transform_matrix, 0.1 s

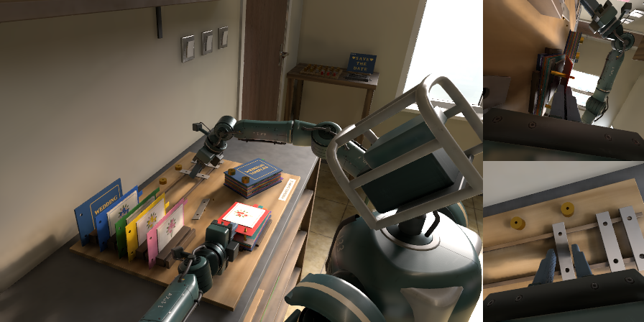R 718 -92 33, 48 18 -86, 36 -93 0, 30. L 402 60 58, 38 -91 -17, 6 -16 99, 1. Base. Camera -79 580 625, 59 -66 -47, -73 -68 4
right matrix: 0.803 0.356 0.477 0.718 0.306 -0.934 0.182 -0.092 0.511 0.000 -0.860 0.033; gripper: 0.030
left matrix: 0.922 0.055 0.383 0.402 0.387 -0.156 -0.909 0.060 0.009 0.986 -0.165 0.058; gripper: 0.001
base: 0.000 0.000 0.000

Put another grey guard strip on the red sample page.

right matrix: 0.803 0.356 0.478 0.718 0.306 -0.934 0.182 -0.092 0.511 0.000 -0.860 0.033; gripper: 0.000
left matrix: 0.922 0.055 0.383 0.402 0.386 -0.156 -0.909 0.060 0.010 0.986 -0.165 0.058; gripper: 0.000
